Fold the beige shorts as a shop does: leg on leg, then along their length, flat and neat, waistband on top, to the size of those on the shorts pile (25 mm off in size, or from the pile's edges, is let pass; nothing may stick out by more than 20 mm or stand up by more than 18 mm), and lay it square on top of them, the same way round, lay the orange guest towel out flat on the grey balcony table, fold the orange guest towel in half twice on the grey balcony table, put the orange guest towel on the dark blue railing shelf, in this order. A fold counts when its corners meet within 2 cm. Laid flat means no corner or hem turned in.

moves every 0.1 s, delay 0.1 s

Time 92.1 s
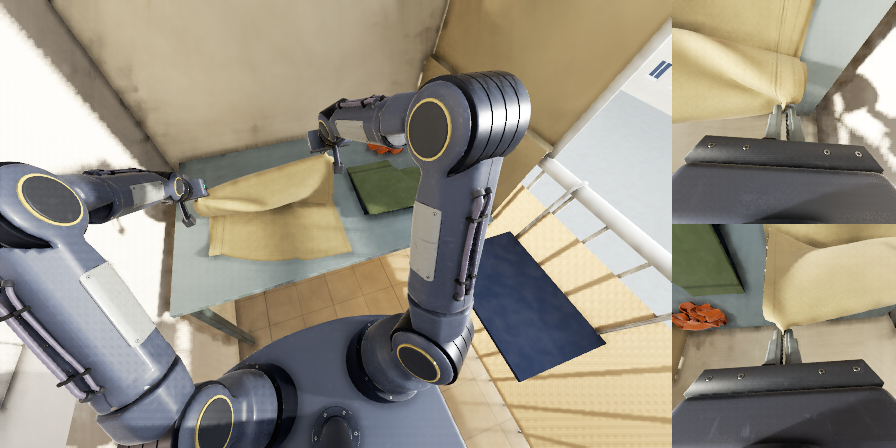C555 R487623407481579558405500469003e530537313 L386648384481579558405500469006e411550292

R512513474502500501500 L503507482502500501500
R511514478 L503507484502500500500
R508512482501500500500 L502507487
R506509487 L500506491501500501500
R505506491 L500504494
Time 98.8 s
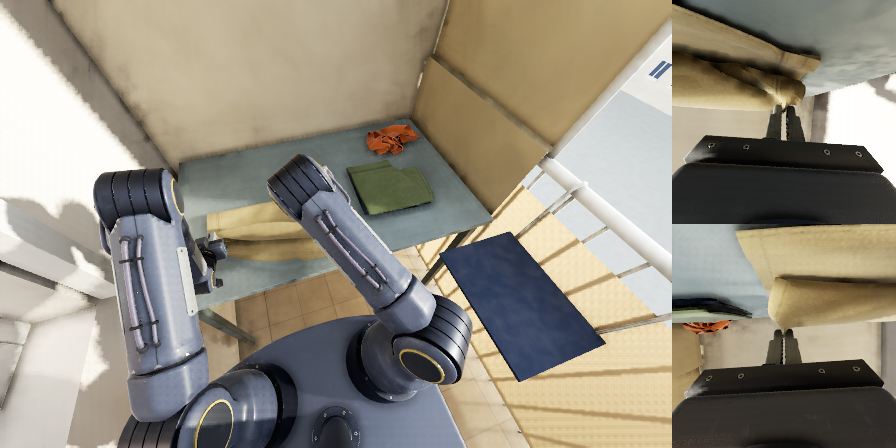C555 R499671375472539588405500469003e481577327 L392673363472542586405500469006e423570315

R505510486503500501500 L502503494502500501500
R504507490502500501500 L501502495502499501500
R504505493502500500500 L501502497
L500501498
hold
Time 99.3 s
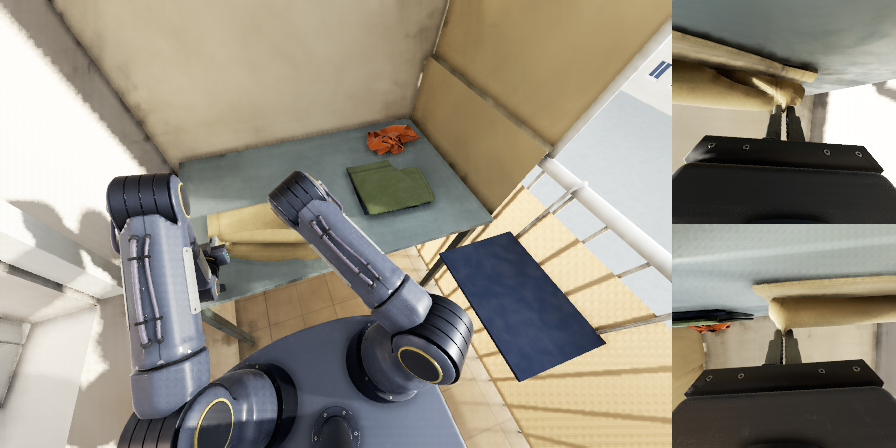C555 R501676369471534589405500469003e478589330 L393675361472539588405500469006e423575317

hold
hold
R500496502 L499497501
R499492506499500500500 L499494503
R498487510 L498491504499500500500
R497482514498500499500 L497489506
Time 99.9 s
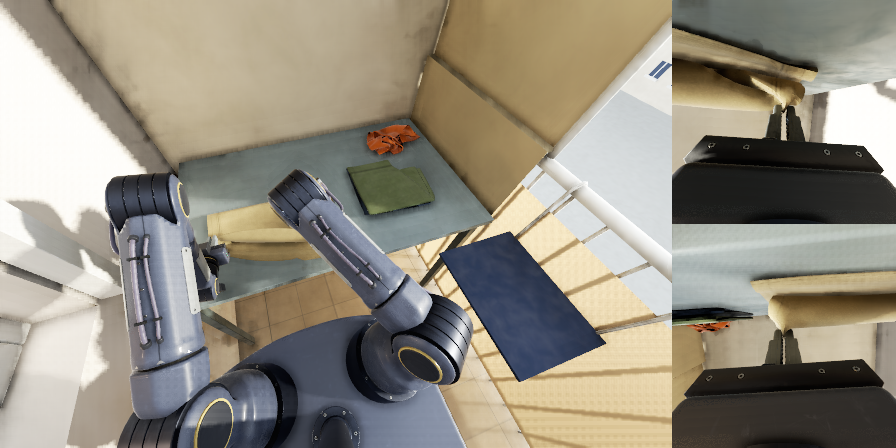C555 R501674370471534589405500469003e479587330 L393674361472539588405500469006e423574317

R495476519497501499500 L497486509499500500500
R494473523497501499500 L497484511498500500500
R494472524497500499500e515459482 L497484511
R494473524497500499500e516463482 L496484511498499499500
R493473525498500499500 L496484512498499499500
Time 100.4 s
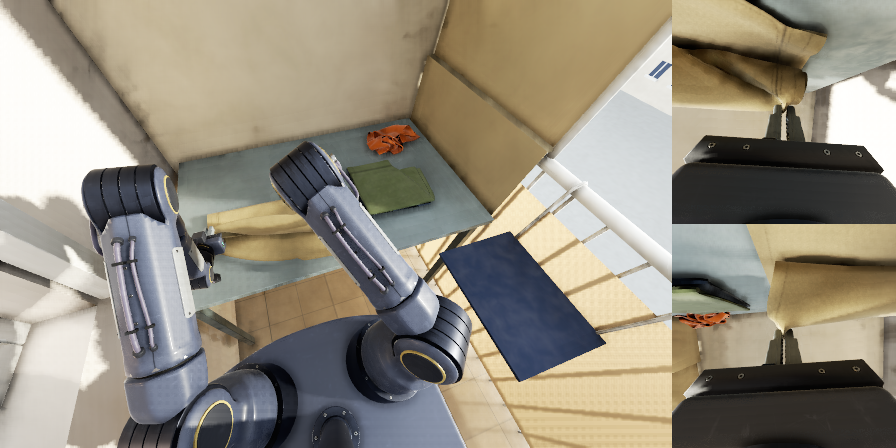C555 R498663380472538588405500469003e485567323 L391668366472542587405500470006e424566312

R493473525498500499500 L496484513498500500500
R493474525497500499500 L496486513498500500500
R493474526497500499500 L496485513
R493475526497500499500 L496486513499500499500e503491494
R493475526497500499500 L496486513498500499500
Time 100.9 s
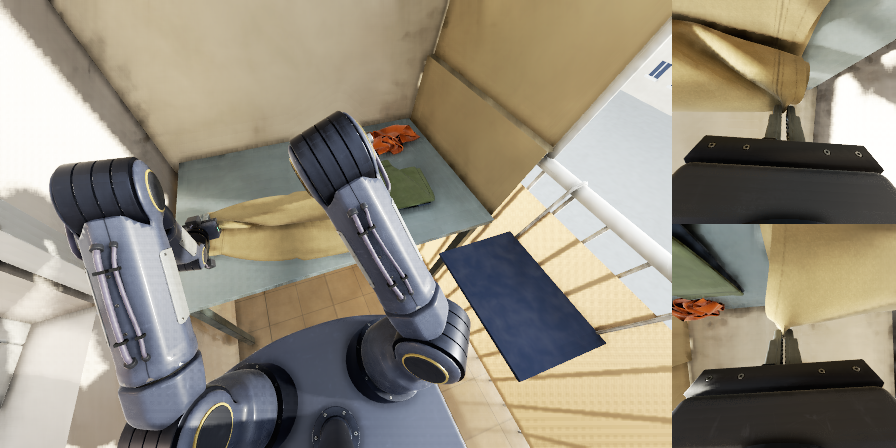C555 R494649394472544586405500469003e496551316 L389660373472545585405500469006e424559307

R493474526498500499500 L496486513498500500500
R493474526498500499500 L496486513498500500500
R493473527498500499500 L496486514498500499500
R493472528498500499500 L496486515498500499500
R494473528 L496487514498499500500
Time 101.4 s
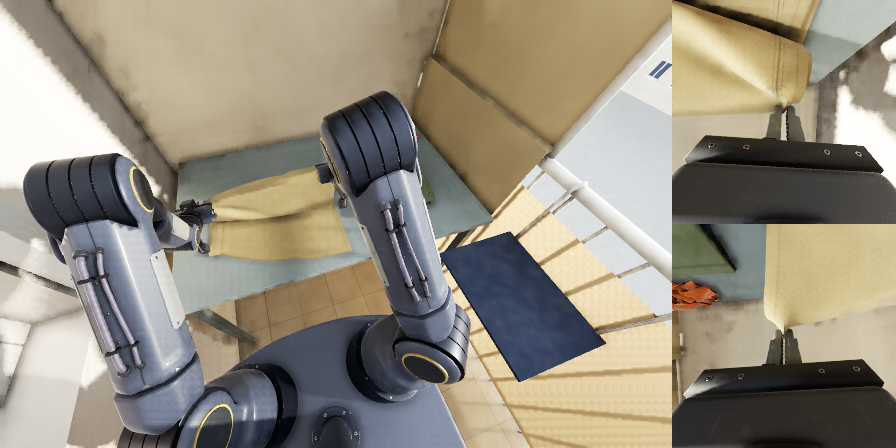C555 R489634411473549583405500469003e506544313 L386652382474549583405500470006e424555303

R494474528498500500500 L495487515498499500500
R494478529498500499500 L495488516498500499500
R493482531498500499500 L494490517498500499500
R492487532 L493493518
R493492532 L493496519499500500500
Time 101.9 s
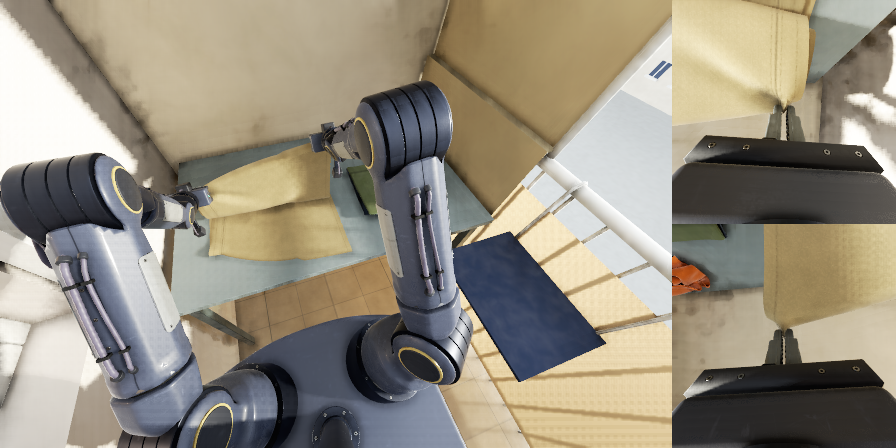C555 R485623425473552581405500469003e516544319 L384647390474552582405500470006e422554301

R493496529 L493498518
R494498524500501500500 L493499515
R496498517 L494499511
R498499511 L495499507
R500499505
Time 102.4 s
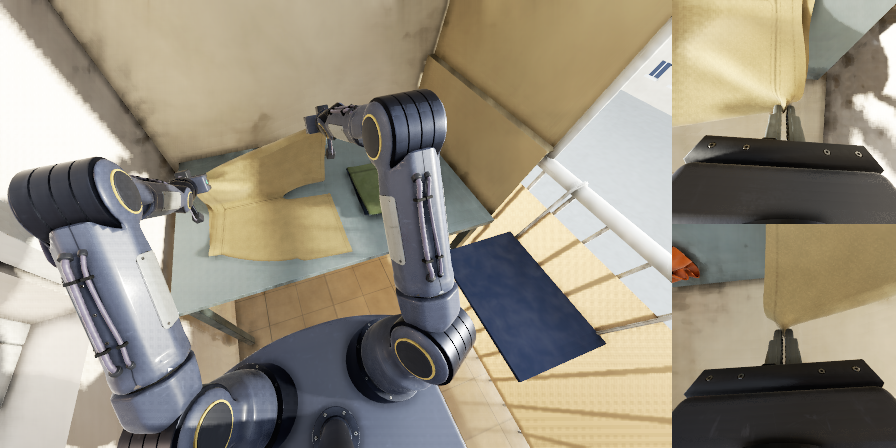C555 R480620442474553581405499470004e519551329 L381645401475553581405500470006e419557303

R501500501 L499500499
hold
hold
hold
hold
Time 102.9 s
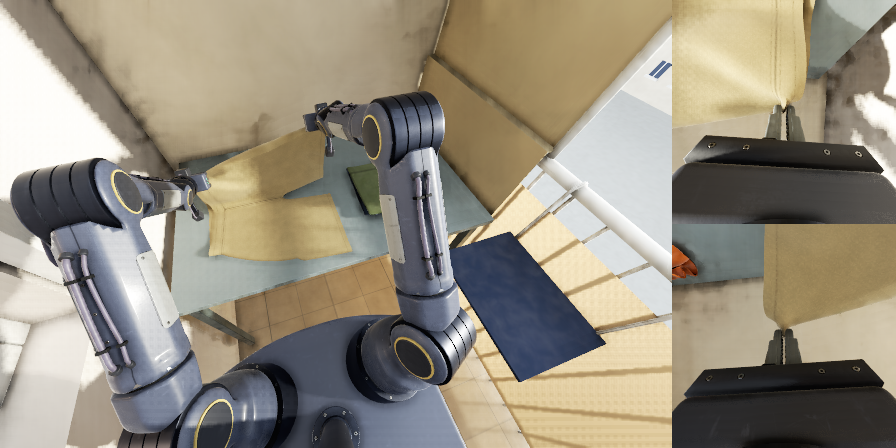C555 R480620443474553581405499470003e519552330 L381645402475553581405500470006e418558304

hold
R502502497 L499502496
R503504493 L500503493
R505506489501500500500 L501504490
R506508486 L502504488501499501500
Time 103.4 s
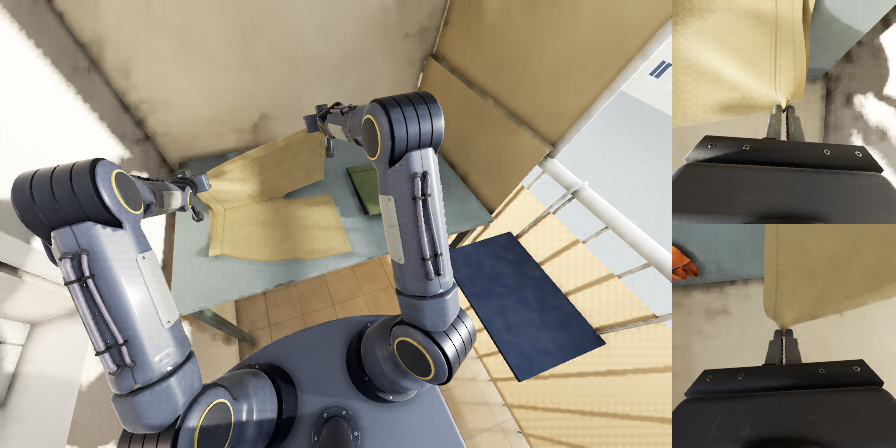C555 R480621442474553581405499470003e519551329 L381645401475553581405500470006e419558304

R507512483502500500500 L503507486
R508515480 L503509485501499501500
R508518479502500500500 L502510485
R507518480502500500500 L503510485501500501500
R507519480502500500500 L503512486502500501500
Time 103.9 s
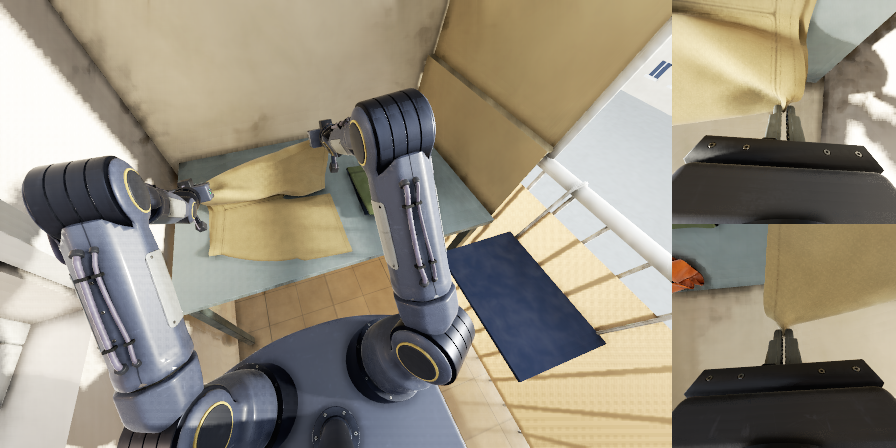C555 R484627433473551582405500469003e513549325 L383649395474551582405500469006e422557304

R507520481502500501500e481505496 L503512487
R507520482502500501500 L503512487
R507520481502500500500 L503512487501499501500e506507507
R507518481502500500500 L503511487502499501500e506507507
R507518481502501501500 L504510488e503506506
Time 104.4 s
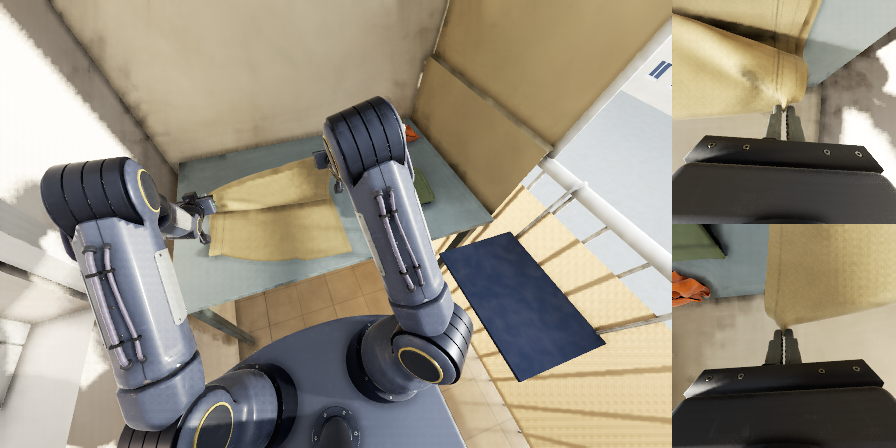C555 R487638424473548584405500469003e505551322 L385655389473549583405500469006e424559307

R506518481502501501500 L503509489501500500500e502506505
R507519481502500500500 L503509489501500500500
R507519482 L503508489501500501500
R506518482501500500500 L503508489501500501500
R506519481502500501500 L503508489
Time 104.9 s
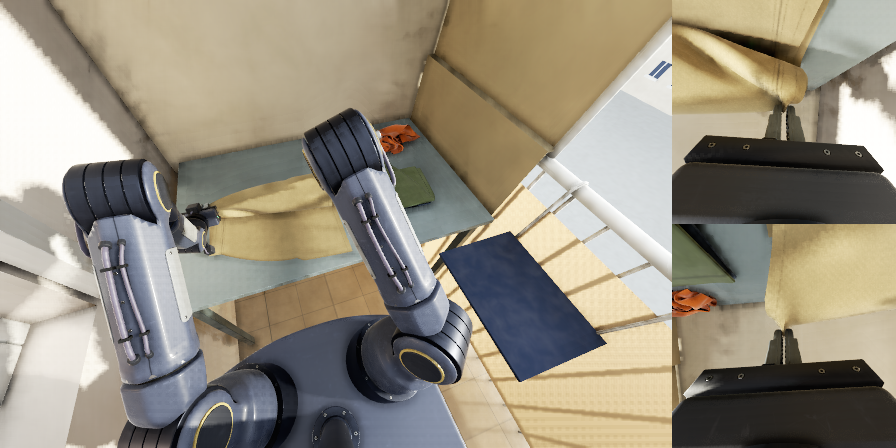C555 R490648414473545585405500469003e498555323 L386661383473547584405500469006e425562309

R506518481 L503508489502500500500
R507517481502500500500 L504508489
R506517481 L504508489501499501500
R506517480502500500500 L503507489501499501500
R507515480502500501500e489516506 L503507489
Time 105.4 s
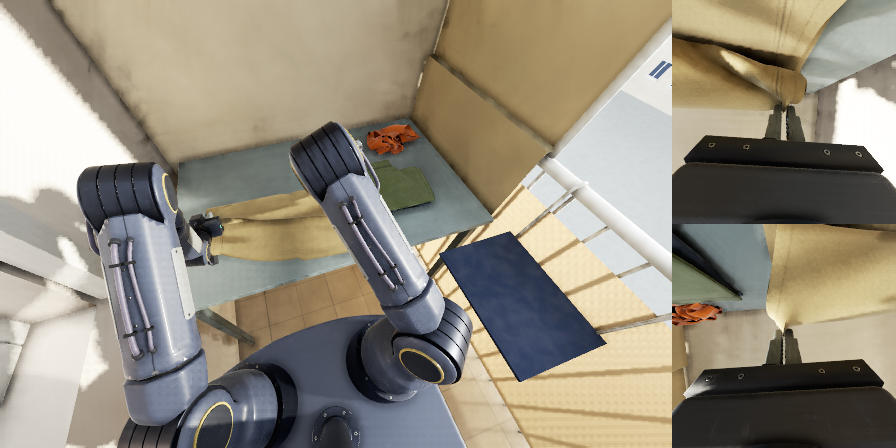C555 R493658404472542586405500469003e493562325 L388666378472545585405500469006e425565312

R507515479e489517505 L503508488501500500500
R507514479501500501500 L504506488502500500500
R507513478502500501500 L504506488502500501500
R508512477 L504506488
R508512477502500500500 L504507487501500500500
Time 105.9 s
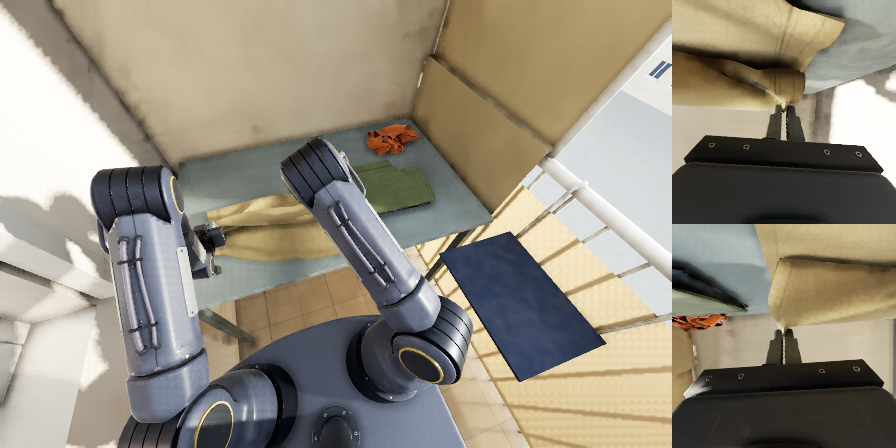C555 R496666394472539587405500469003e488570328 L390669372472543586405500469006e425569314

R507512477502500500500 L504506487502500500500
R507511477502500501500 L504506487
R508510477502500501500e491524505 L503505487501499501500
R507509480502500500500 L503504489502499501500
R506507483502500500500 L502504490
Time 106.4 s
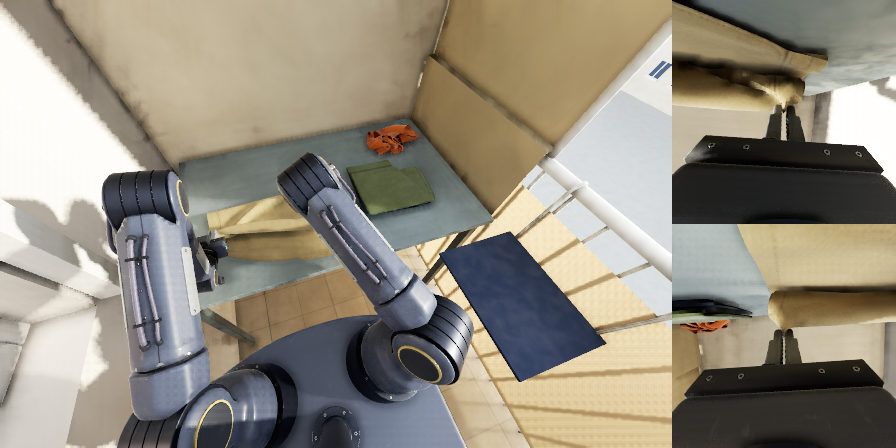C555 R500673380471536589405500469003e483581331 L392673365472541587405500469006e424573316

R505505487 L501502493
R504502492 L500501495
R503501496 L500500497
R502500498
hold
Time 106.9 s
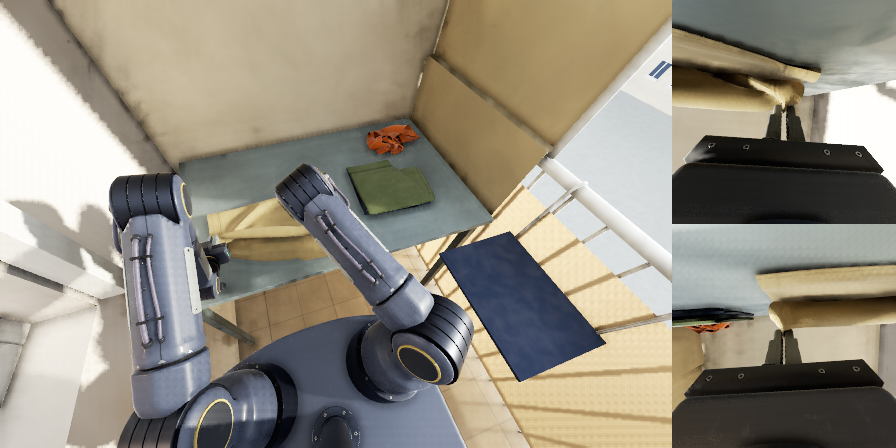C555 R502675374471534589405500469003e482587333 L393675362472539587405500469006e423575317

hold
R502500498 L499499498
R504501495 L499500497
R505502492499501499500 L499500496501500501500
R506503489498501499500 L499501496
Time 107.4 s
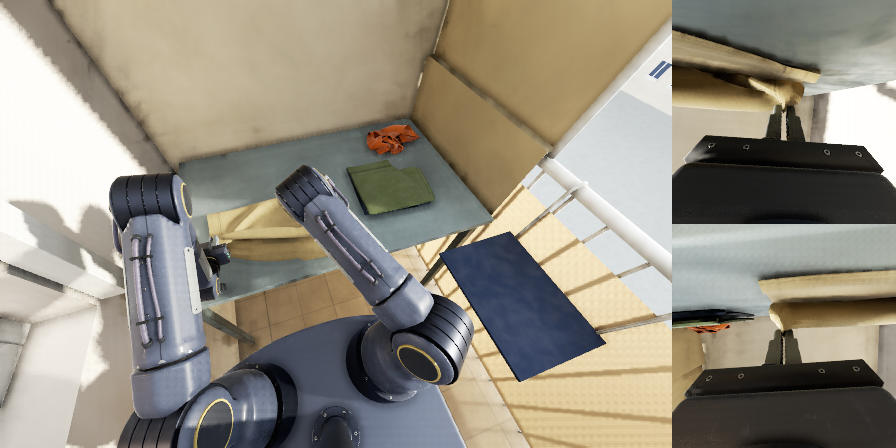C555 R502676373471535589405500469003e482588333 L393675361472539588405500470007e423575317

R507504485497500499500 L499502494e502505503
R509505483497500499500 L500502493
R509504484498501499500 L500501493501499500500
R508503487498501499500 L498501494
R506503491 L497501496
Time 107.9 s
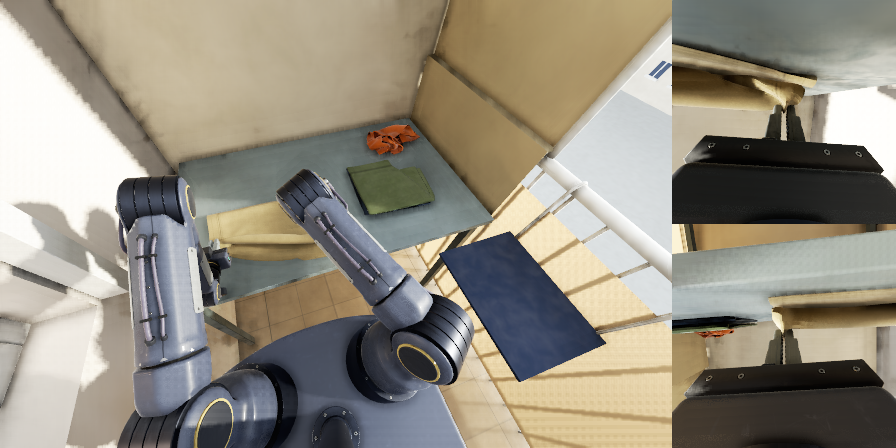C555 R505678365471539588405499469004e481592334 L394677359473538588405501470007e423578318

R505502494499501499500 L498500497
R505501497499501499500
hold
hold
hold
R502500503501501499500 L496499501
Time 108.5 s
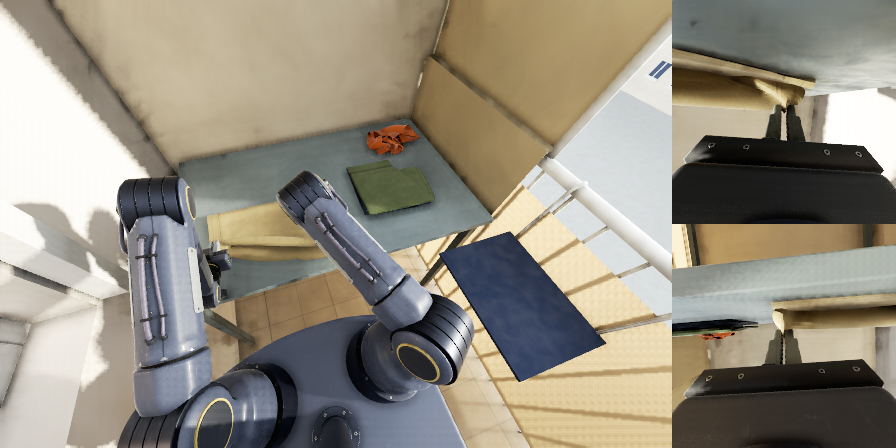C555 R506679363471540587405499469004e481593335 L394677358473538588405501470007e423579319

R501500507502501499500 L496499504
R500500512503501500500 L495499507
R498500516504501501500 L495498509
R497500518504501501500e499502499 L495498509
R497500518504500501500 L495498509
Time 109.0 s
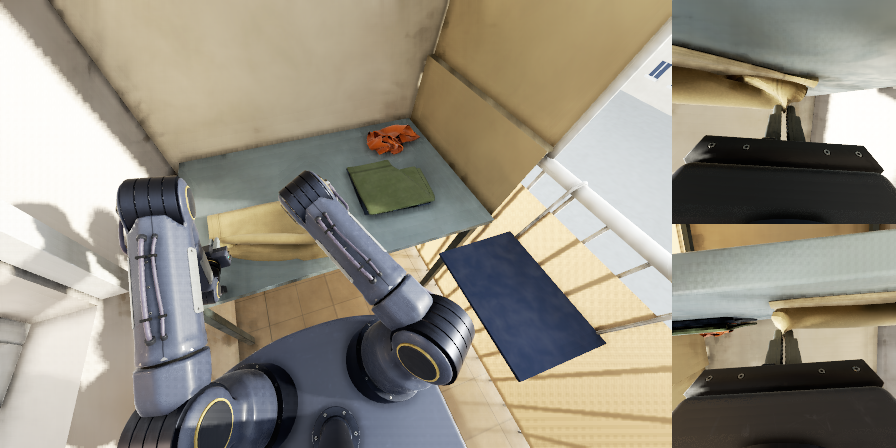C555 R504679369471535589405499469003e482594335 L393677361473538588405501470007e423578319

R498500514503500500500 L496499507
R500500510502501500500 L497499505501499501500
L497499502
hold
L498498500
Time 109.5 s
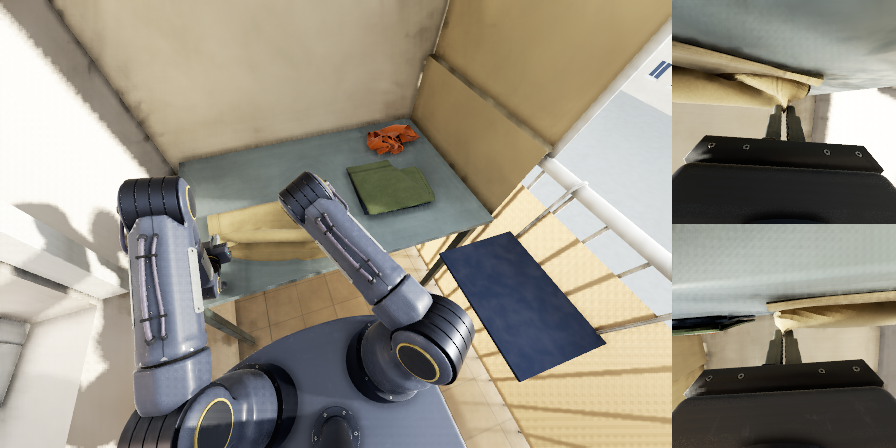C555 R503679374470531590405499469003e482595335 L392677364472537589405500470007e423578319

hold
R501499501
R501495503 L498497501
R500490506 L497494502499499500500
R498485509499500499500 L497490504
R496480513498500498500 L496487506499499500500
R495473518497501498500 L495485508
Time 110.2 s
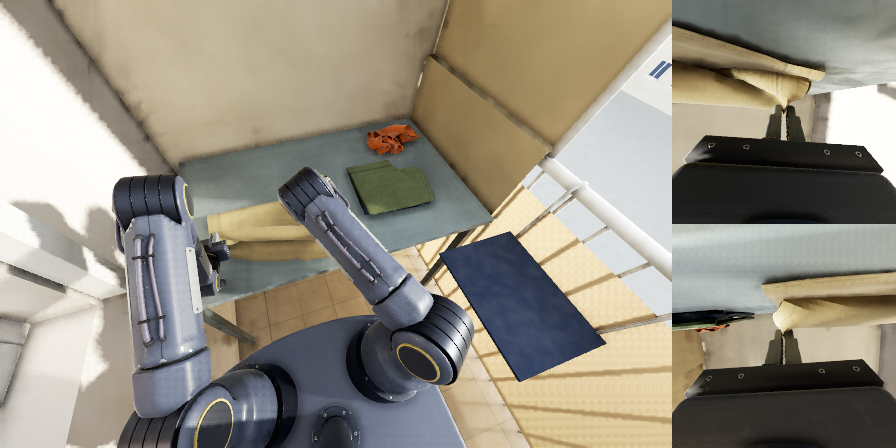C555 R502676377470531590405500469003e482589334 L392675365472538588405500470007e424576317

R493469521497501499500 L495482510498499500500
R493468522497500499500 L496481512
R493467524496500499500e515455479 L496481513498500500500
R493468525496501498500 L496482512498500500500
R492468525497501498500 L495482512498499499500
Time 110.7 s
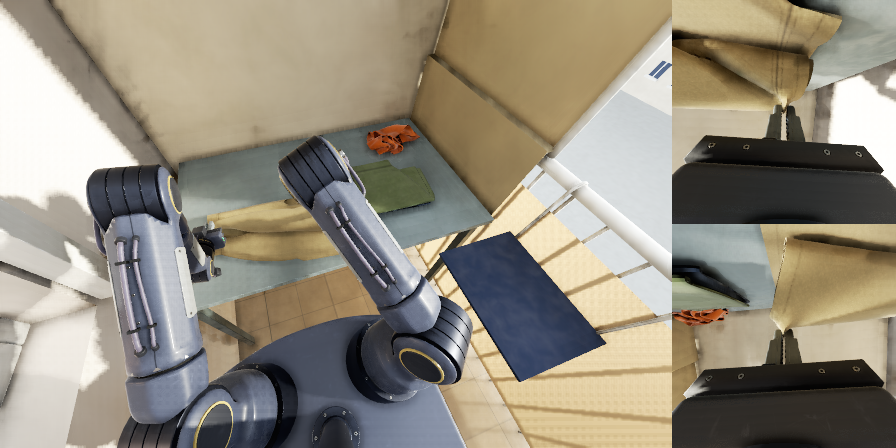C555 R498661388471537588405499469003e488566325 L390667371472541587405500470006e424567312

R492469525497500499500 L495482513498499499500e504487491
R492470525497500499500 L496483514
R493471526497500499500 L496484514498500500500
R491472526497500499500 L495485513
R491471527497500499500 L496483513498500499500
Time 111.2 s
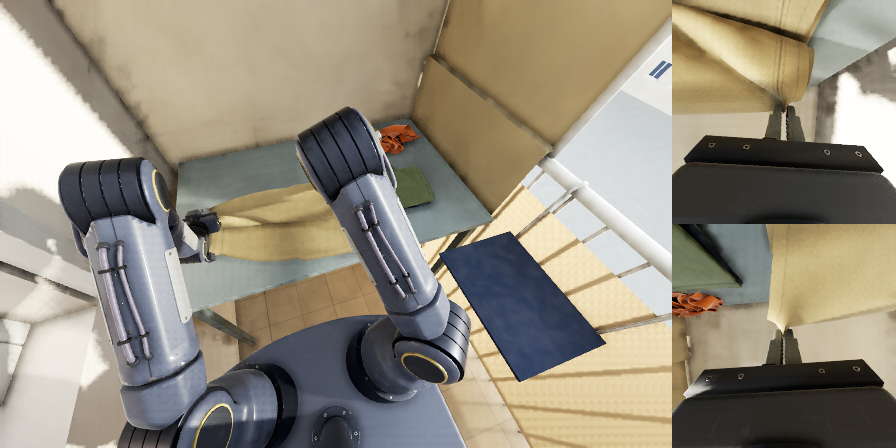C555 R493645403472543586405500469003e499550317 L388658379473545585405500469006e426559307

R492470527498500499500 L497484513498500499500
R493469527498500499500 L496484513498500500500
R492470529498500499500 L496485514498500500500
R493473529498500499500 L495485514498499499500
R492476530498500499500 L494487515497499499500
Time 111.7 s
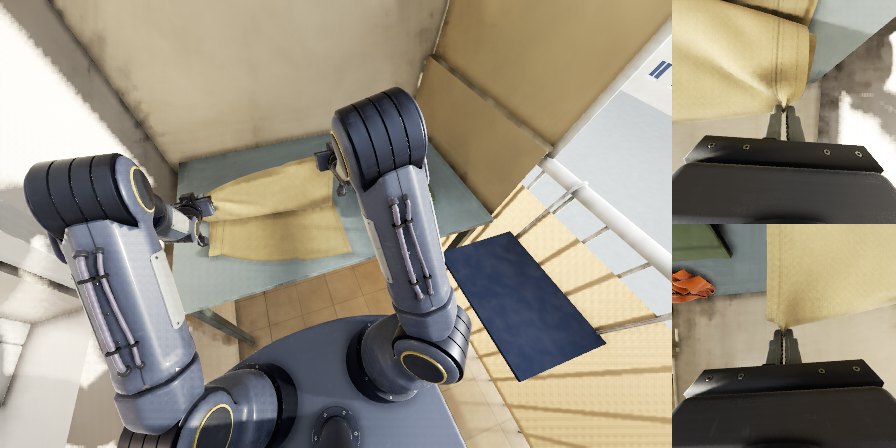C555 R488629418473548583405500469003e509544315 L386650387473548584405500470006e425555303

R492481531498500499500 L494490516
R493487532498500499500 L494493517498500499500
R493492529 L493496517
R494496524499501500500 L493497515499499500500
R496498519 L494499511
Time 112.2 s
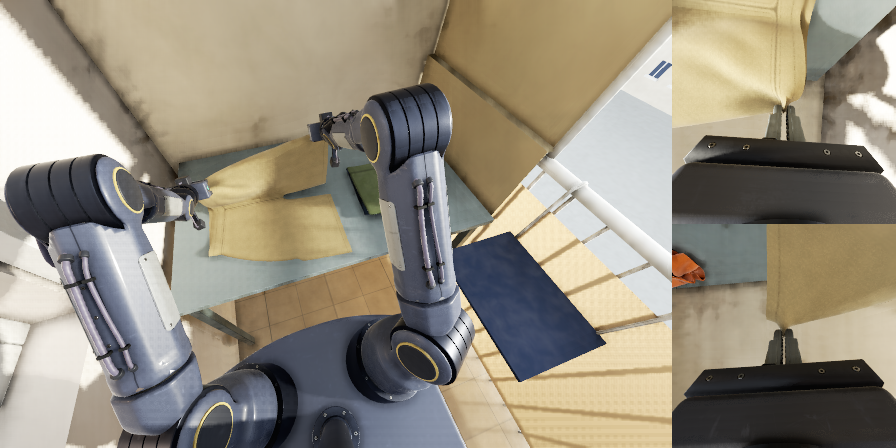C555 R483621435473552581405500469003e518547324 L383645396474552582405501470006e421555302

R499499513 L496500507499500500500
R500500506 L497500503
hold
R502499499
L499501497
